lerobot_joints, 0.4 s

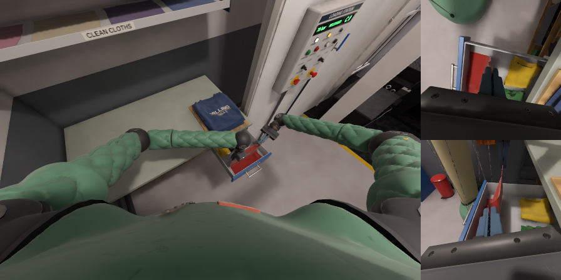R joints 50 51 -88 75 134 -87 43, 603 -334 857, -63 67 -39, 67 73 16, 2. L joints 48 14 -91 104 48 -94 32, 492 -144 864, -2 9 -100, 85 53 3, 2. Torso joints 920. Base. Head 0 58. Camera 133 -6 1664, 52 0 -85, 0 -100 0
{"right_j1.pos": 50.4, "right_j2.pos": 51.1, "right_j3.pos": -88.3, "right_j4.pos": 75.2, "right_j5.pos": 134.3, "right_j6.pos": -87.4, "right_j7.pos": 43.3, "right_grip.pos": 2, "left_j1.pos": 47.6, "left_j2.pos": 14.4, "left_j3.pos": -91.0, "left_j4.pos": 104.1, "left_j5.pos": 48.1, "left_j6.pos": -93.7, "left_j7.pos": 32.4, "left_grip.pos": 2, "t1.pos": 920.4, "forward.pos": 0.0, "left.pos": 0.0, "turn_left.pos": 0.0, "pan.pos": -0.1, "tilt.pos": 58.0}

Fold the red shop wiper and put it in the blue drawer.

{"right_j1.pos": 48.0, "right_j2.pos": 53.8, "right_j3.pos": -86.2, "right_j4.pos": 76.7, "right_j5.pos": 142.6, "right_j6.pos": -86.4, "right_j7.pos": 50.0, "right_grip.pos": 3, "left_j1.pos": 47.8, "left_j2.pos": 14.3, "left_j3.pos": -89.8, "left_j4.pos": 105.9, "left_j5.pos": 50.0, "left_j6.pos": -95.4, "left_j7.pos": 33.2, "left_grip.pos": 3, "t1.pos": 920.4, "forward.pos": 0.0, "left.pos": 0.0, "turn_left.pos": 0.0, "pan.pos": -0.2, "tilt.pos": 57.9}
